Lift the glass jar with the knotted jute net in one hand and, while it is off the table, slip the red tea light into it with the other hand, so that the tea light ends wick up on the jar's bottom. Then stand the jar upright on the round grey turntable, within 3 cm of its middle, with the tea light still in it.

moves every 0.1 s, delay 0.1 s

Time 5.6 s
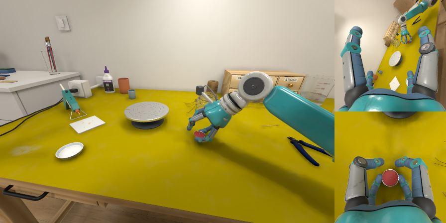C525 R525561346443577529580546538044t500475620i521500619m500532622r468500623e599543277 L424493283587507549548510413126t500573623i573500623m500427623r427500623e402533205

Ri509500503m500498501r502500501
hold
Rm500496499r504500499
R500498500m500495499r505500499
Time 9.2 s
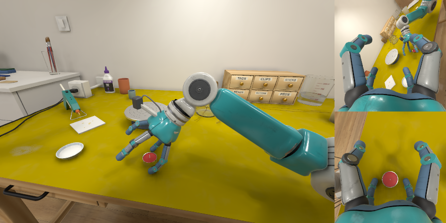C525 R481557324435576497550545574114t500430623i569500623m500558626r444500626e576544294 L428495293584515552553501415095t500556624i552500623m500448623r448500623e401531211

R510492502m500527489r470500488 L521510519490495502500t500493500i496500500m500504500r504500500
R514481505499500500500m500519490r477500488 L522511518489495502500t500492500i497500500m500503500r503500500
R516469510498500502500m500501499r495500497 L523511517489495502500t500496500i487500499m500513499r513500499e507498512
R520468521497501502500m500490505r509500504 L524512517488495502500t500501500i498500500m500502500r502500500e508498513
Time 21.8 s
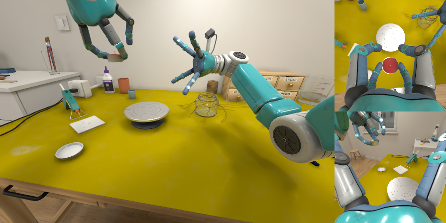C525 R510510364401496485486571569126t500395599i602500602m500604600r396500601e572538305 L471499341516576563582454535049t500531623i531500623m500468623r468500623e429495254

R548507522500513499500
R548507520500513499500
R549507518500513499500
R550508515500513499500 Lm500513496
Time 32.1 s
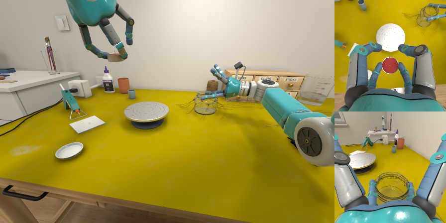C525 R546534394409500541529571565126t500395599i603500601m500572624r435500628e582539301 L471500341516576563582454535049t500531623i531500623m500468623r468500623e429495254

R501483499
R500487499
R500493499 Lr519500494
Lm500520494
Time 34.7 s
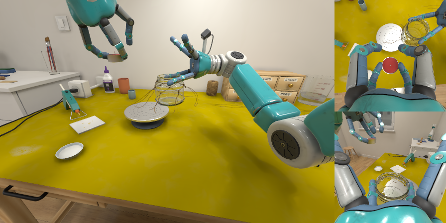C525 R499510358402498480484568572126t500395599i603500601m500572624r435500628e566539304 L470500341516576563582454535049t500531623i531500623m500469623r468500623e429495254

R460493470501485501500
R463494474501487501500
R469495478501490500500
R475497483501494500500
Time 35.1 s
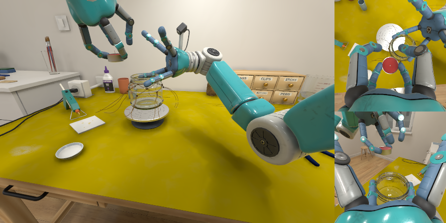C525 R484508347408498462470567568126t500395599i603500601m500572624r435500628e557538305 L470500341516576563582454535049t500531623i531500623m500469623r468500623e429495254

R481498488500497500500
R490498493
hold
hold
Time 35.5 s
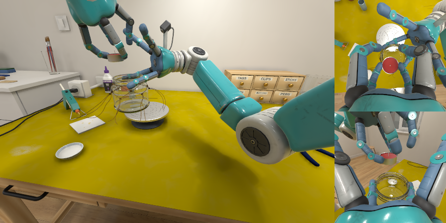C525 R476508342410498456466567566126t500395599i603500601m500572624r435500628e552537305 L470499341516576563582454535049t500531623i531500623m500469623r468500623e429495254

hold
hold
hold
hold
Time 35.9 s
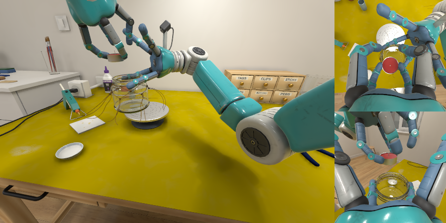C525 R476508342410498456466567566126t500395599i603500601m500572624r435500628e552537305 L470500341516576563582454535049t500531623i531500623m500469623r468500623e429495254

R500498499
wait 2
L504502503
L508507509499500499500
L509512512e505494503
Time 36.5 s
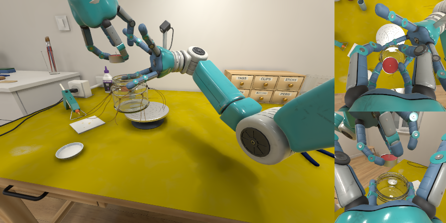C525 R476508342410498456466567566126t500395599i603500601m500572624r436500628e552537305 L472501343517576562581454535049t500531623i531500623m500469623r468500623e431495255

L508514511500500499500r521500492e503496502
L506514507e503501500
L505514504500500499500
R501498499 L502512501
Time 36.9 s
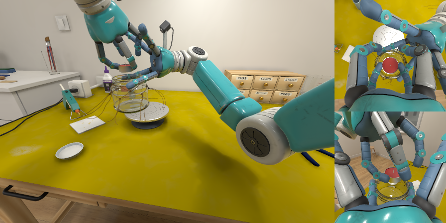C525 R476508342410498456466567566126t500395599i603500601m500572624r436500628e552537305 L475507346518576562581453535049t500531623i531500623m500469623r469500623e432494255

L501509500
L500505499
hold
Lm500519494r521500493
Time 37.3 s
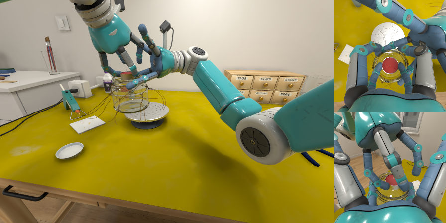C525 R476508342410498456466567566126t500395599i603500601m500572624r436500628e552537305 L475511347518576562581453535049t500531623i531500623m500468623r469500623e433496254

L501498499
hold
hold
hold
L501498499r520500493
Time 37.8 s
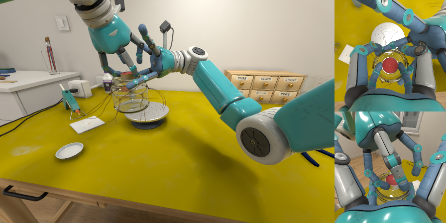C525 R476508342410498456466567566126t500395599i603500601m500572624r436500628e552537305 L475511347518576562581453535049t500531623i531500623m500468623r469500623e433496254

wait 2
Lt500502500i502500500m500518493r518500493
L501498499t500511500i510500500m500509496r509500496
Lm500507496r507500496
Li508500500m500505497r506500497
Lm500504498r504500498
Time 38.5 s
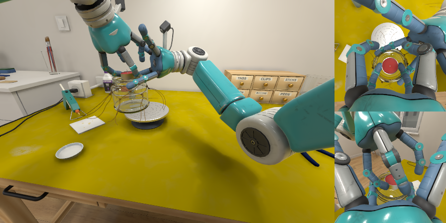C525 R476508342410498456466567566126t500395599i603500601m500572624r436500628e552537305 L475511347518576562581453535060t500540623i539500623m500467622r468500622e433496254

Lm500503499r503500499
Lm500502499r501500499
Lm500501500r499500500
Lm500499500r498500500
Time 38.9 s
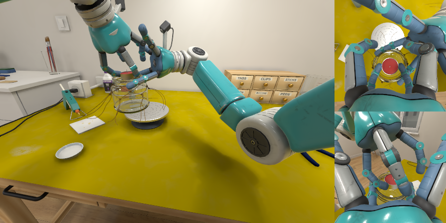C525 R476508342410498456466567566126t500395599i603500601m500572624r436500628e552537305 L475511347518576562581453535062t500542623i541500623m500466622r466500622e433496255

Lm500498500r497500500
L500497499m500497501r496500501
Lm500496501r496500501
Lm500495501r495500501
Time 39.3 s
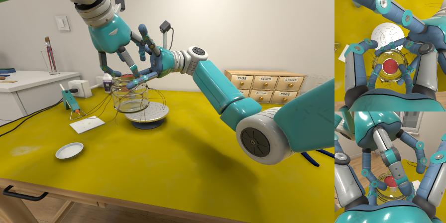C525 R476508342410498456466567566126t500395599i603500601m500572624r436500628e552537305 L475511347518576562581453535065t500542623i541500623m500464622r463500622e433496255

L501498499
Lm500497500
hold
hold
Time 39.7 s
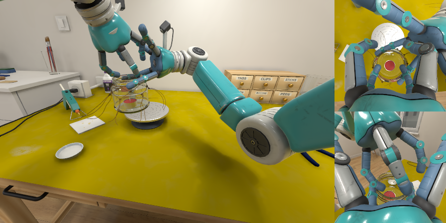C525 R476508342410498456466567566126t500395599i603500601m500572624r436500628e552537305 L475511347518576562581453535069t500542623i541500623m500459623r459500623e433496255

hold
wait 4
R503498509 L499492496
R505498519 L498486493
R507499528500500501500 L496483489
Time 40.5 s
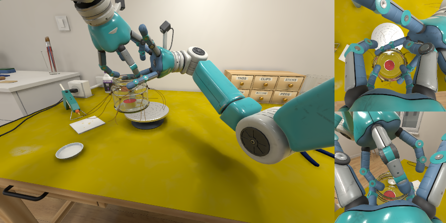C525 R476508345410498456466567566126t500395599i603500601m500572624r436500628e552535307 L475509346518576562581453535069t500542623i541500623m500459623r459500623e432495255

R508500534 L494483484
R508502535501500501500 L490484479
R508503534 L487485475
R507506531500500501500 L485486470e481511490
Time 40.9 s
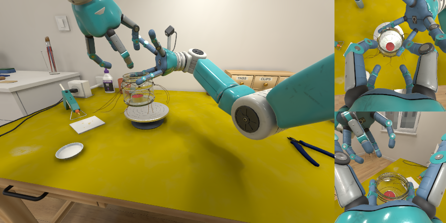C525 R479509357410497456465566566126t500395599i603500601m500572624r436500628e552529315 L472503340518576562581453535069t500542623i541500623m500459623r459500623e427495253

R506508528 L484488467e481513489
R505512522 L483491466e480512487
R504514517500501500500 L483492466e480511486
R503515511 L484494467e478508486
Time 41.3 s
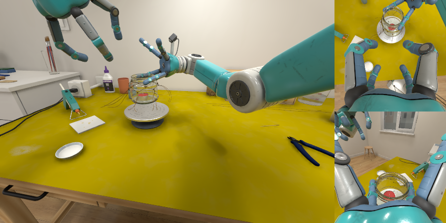C525 R482514370410496456464566566126t500395599i603500601m500572624r436500628e550516324 L464498325518576562581452535069t500542623i541500623m500459623r459500623e416501247

R502516506 L485496469e473501485
R501514503 L486497473
R501511501 L489497476
R501509500 L491498479e484500489
